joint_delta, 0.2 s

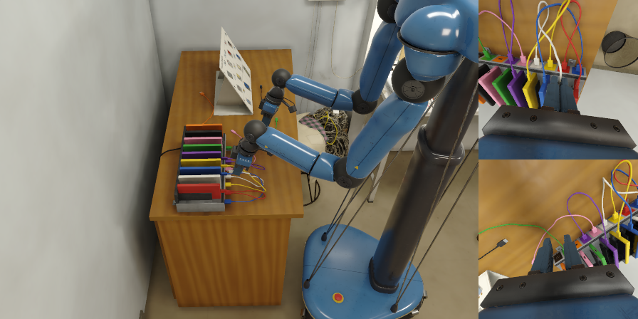R joints 8 -2 106 14 -91 6, 477 -213 896, 25 21 -94, 17 95 26, 23. L joints -19 10 93 0 -85 23, 540 55 901, 30 -11 -95, -6 99 -13, 6. Torso joints 762. Base. Camera 342 1067 1915, 13 -72 -68, -99 -17 -1

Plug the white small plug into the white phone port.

R522525495419439445500 L473518481433493554494 B500500500
